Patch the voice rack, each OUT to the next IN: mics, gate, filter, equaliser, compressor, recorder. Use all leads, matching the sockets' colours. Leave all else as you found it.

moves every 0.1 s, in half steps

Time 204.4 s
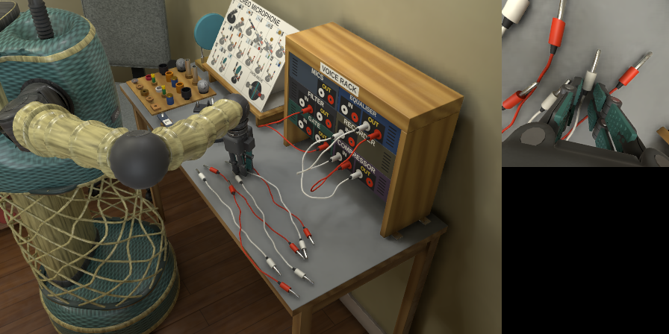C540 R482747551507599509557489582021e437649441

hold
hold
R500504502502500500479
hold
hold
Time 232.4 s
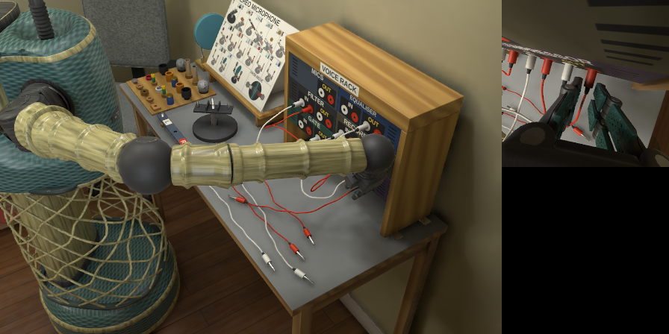C540 R559715491503587549547542422021e440653442

R471450457500498500506
R454438436498492498500
R441432425496482499500e453474461
R436432418492464500500e461478471
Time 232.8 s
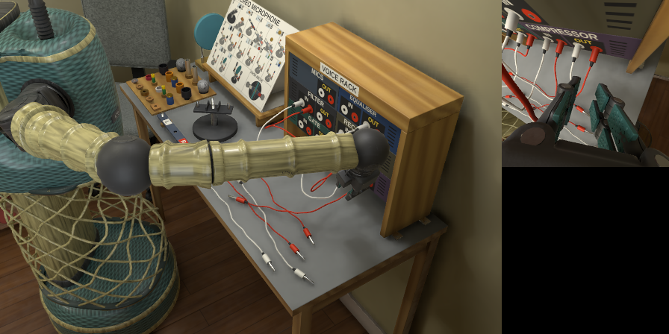C540 R550702478501588548552540425027e431647435

R433434416487448499500e474480483
R429436423485436497500
R421444437485430495500
R411464476484426493500
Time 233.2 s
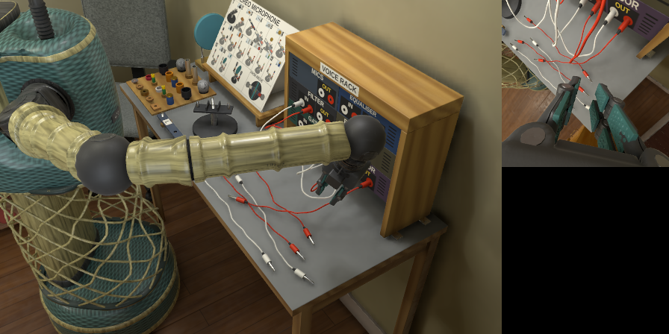C540 R537690463487592538578533446027e423642430

R405488516486426493500
R415512555488426490500e457492472
R427530579487426488500e471500480
R435540591489426488500e483502487
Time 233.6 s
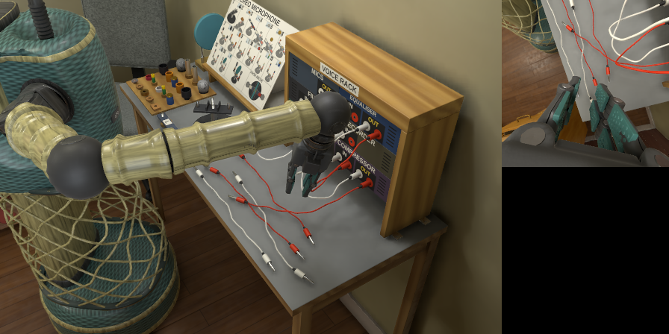C540 R516691470480597516598521498027e414639424

R437540597493426487500e486500491
R435538600497428484500e488504490
R435540598499428484500e490508490
R435546598501428484500e494512491
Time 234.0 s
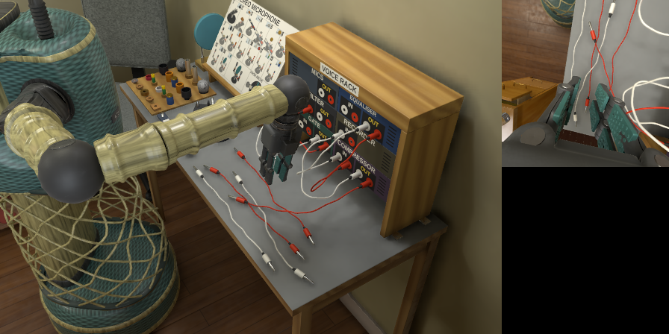C540 R502700490487599502586511549027e411640422

R437554597503430485500e498518492
R441568590505438487500e505526493
R451586576506448491500e511534494
R464602553505464493500e515540495
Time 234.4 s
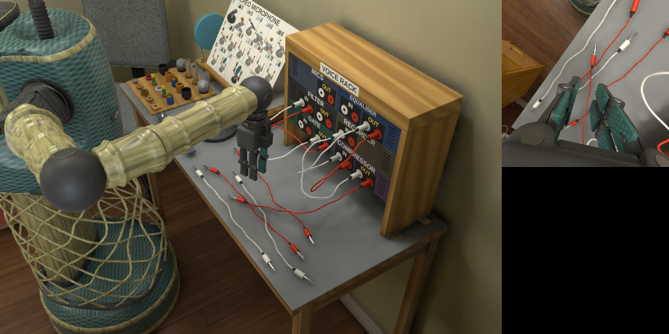C540 R490714509497600499556502583027e412645420

R478606531505478495500e516544497
R489586517504490499500e514536497
R495558505e507526496
R498528502
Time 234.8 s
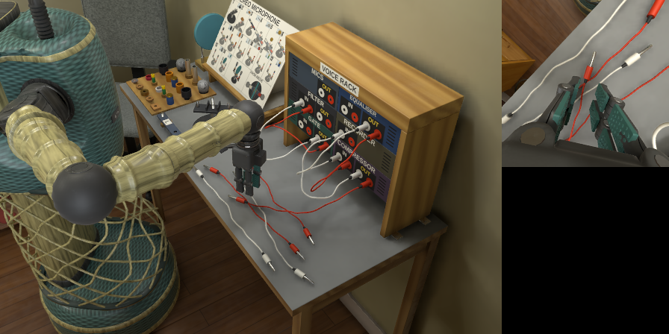C540 R487731513499600501547500588027e415652420

hold
R500500502
hold
hold
hold
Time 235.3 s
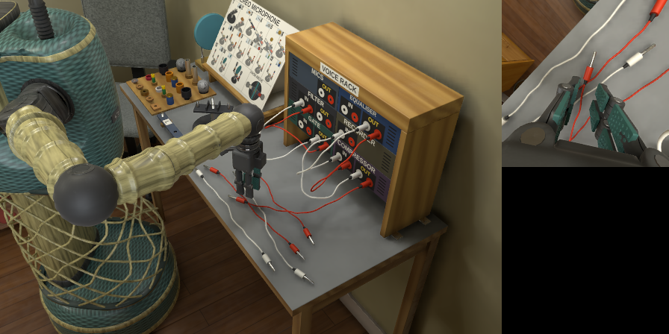C540 R487734513499600501547500588027e415652420

R500518500
R498538498
R498550498500502500500
R500550500e511524502
